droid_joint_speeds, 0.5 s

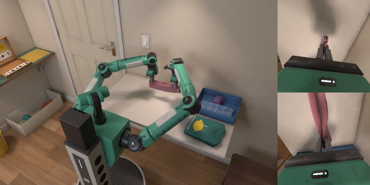R joints 134 39 -117 82 -58 97 -54, 619 -280 946, 1 0 -100, 100 1 1, 11. L joints 120 -1 -95 59 117 -101 -29, 617 -84 944, 2 2 -100, 100 0 2, 7. Torso joints 320. Base. Camera -625 -719 1952, 66 41 -63, 49 -87 -5

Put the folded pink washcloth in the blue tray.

[-0.01, 0.02, -0.01, -0.06, -0.01, 0.04, -0.06, 0.94, -0.02, -0.10, 0.01, -0.16, 0.00, -0.03, -0.07, 0.96, -0.001, 0.000, 0.000, 0.000]
